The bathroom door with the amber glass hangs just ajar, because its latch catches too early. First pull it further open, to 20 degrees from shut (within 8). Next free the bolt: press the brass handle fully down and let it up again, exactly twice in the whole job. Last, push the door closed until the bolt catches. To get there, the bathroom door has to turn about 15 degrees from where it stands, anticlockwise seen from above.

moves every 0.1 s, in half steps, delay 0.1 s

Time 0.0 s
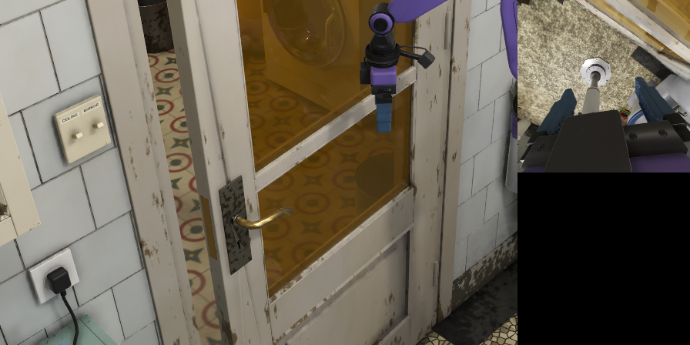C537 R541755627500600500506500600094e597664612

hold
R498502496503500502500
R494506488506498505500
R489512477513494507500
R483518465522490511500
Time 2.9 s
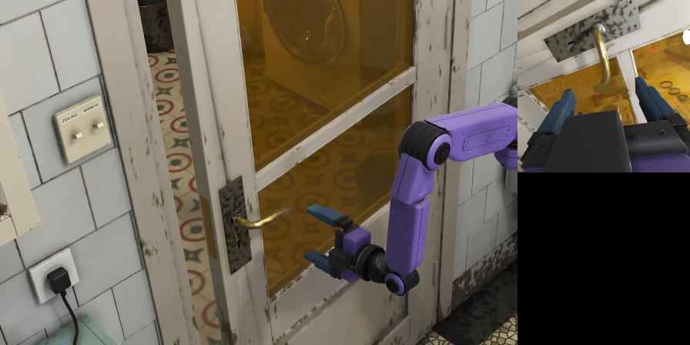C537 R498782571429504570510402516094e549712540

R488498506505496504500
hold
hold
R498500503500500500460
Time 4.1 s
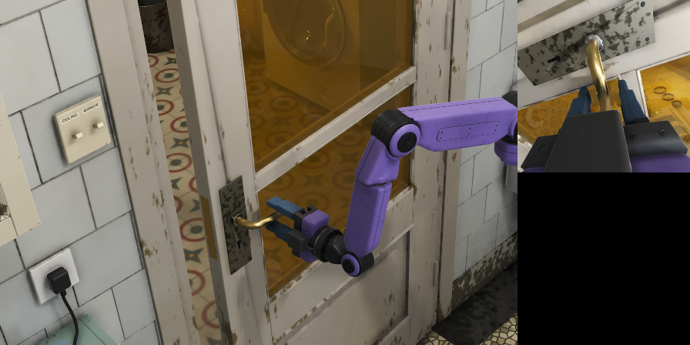C537 R479781588428500570512401512045e539717557

R491500509
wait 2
R500500500500500500460
R500500500500500500460
R500500500500500500460
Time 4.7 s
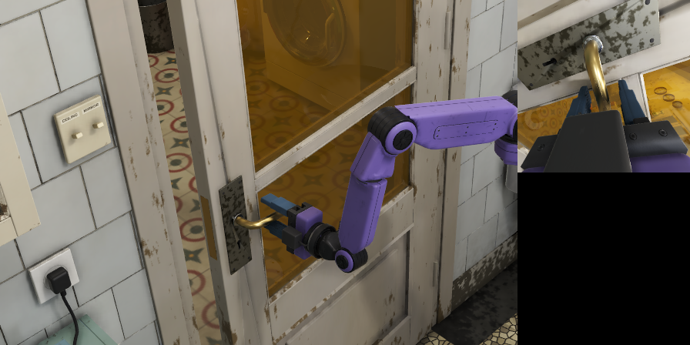C537 R477781590428500569511401512045e538717560

R500500500500500500460
hold
hold
hold
R500498500501500498500
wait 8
R510498490501498498500
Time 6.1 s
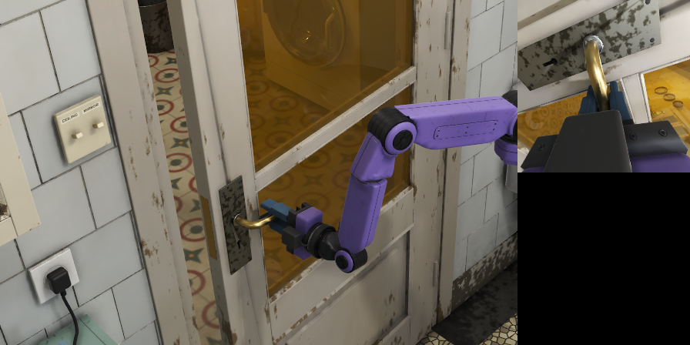C537 R477781590428500569512401512021e538717560

R521498481501494498500
R543498464501490498500
R558498453501486498500
R569498446501486498500
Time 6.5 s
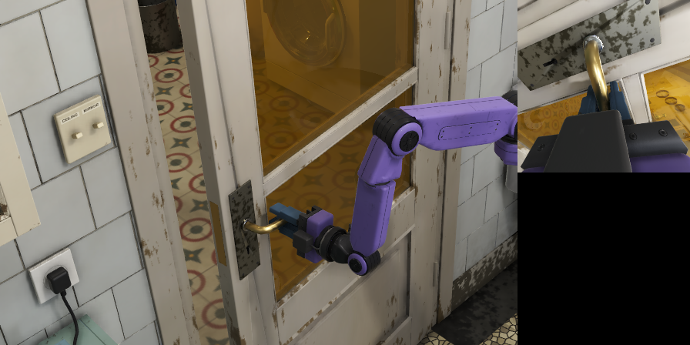C537 R485781583423500564511401513021e541715554

R572498448503486500500
R571498453503486500500
R570498454501486498500
R569498459501486498500
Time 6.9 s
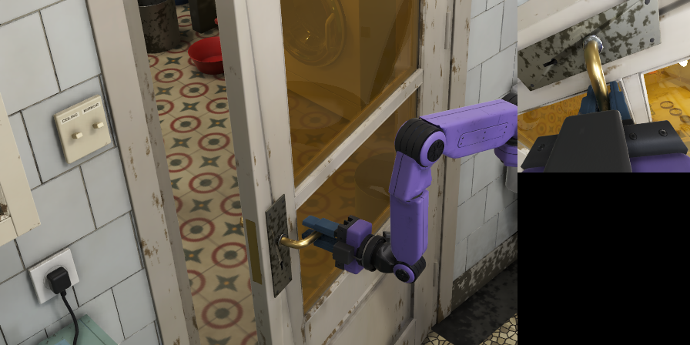C537 R501781572416500555509402515021e550714542

R564498462503488500500
R549498474503492500500
R529500484501496498500
R509506494492498504500
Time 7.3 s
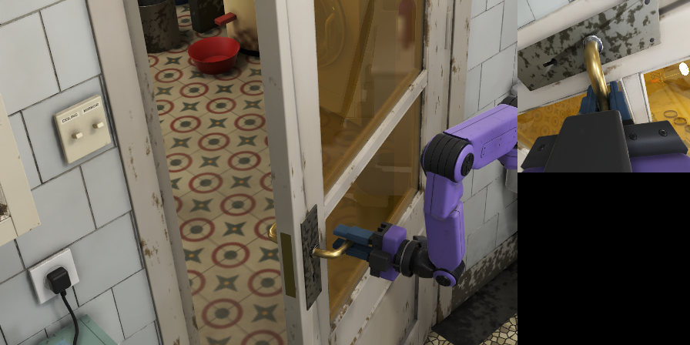C537 R512781565412500548508402515021e557714533

R498512496481500509500
R495518496472502514500
R495522494467500518500
R494522491465500517500
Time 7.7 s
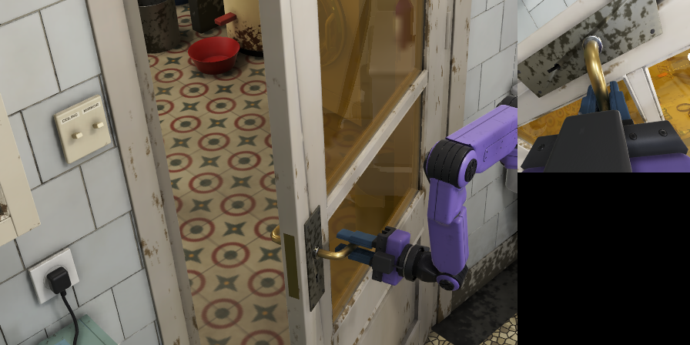C537 R513784565412500548518407533021e559717532

R494522491465500517500
R494522488464500519500
R492522487464500519500
R492520484464500519500
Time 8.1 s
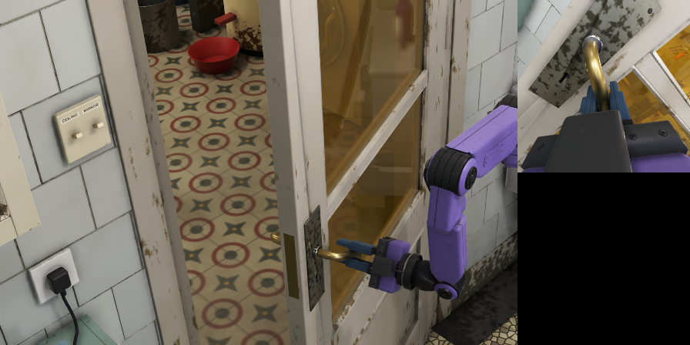C537 R512788563412500548530421554021e559721532

R492518484464500519500
R492516484469500515500
R492512487476500512500
R495508489485500507500
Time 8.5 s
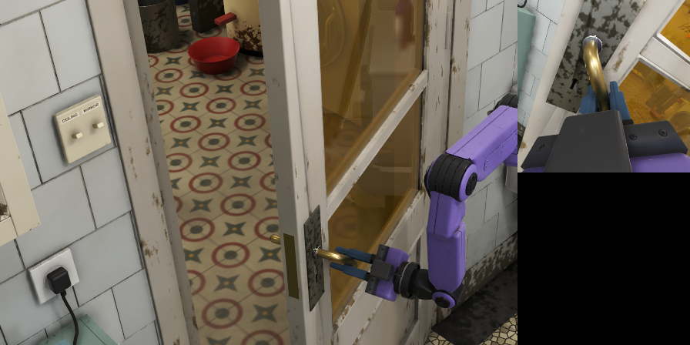C537 R511791561412500548537436567021e559723532

R496506492
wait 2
R499502494501500498500
R501498498513500492500
R504492505522498486500
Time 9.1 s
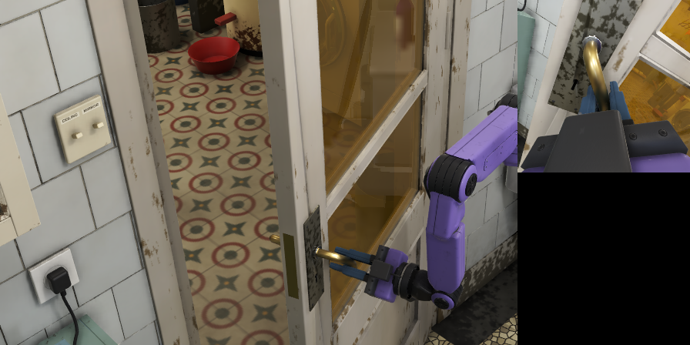C537 R511791561413500548537434566021e559723532

R504488505527498483500
R504486505530500482500
R504486505530500482500
R504486505530500482500
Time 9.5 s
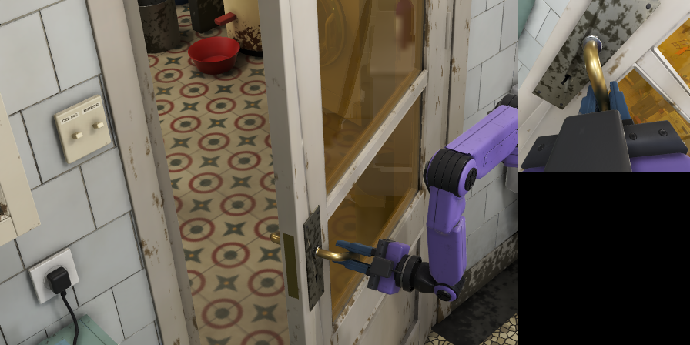C537 R512787564412500548527417548021e559719532

R502484504530500482500
R502484504533500482500
R502484501532500483500
R502486501526500484500
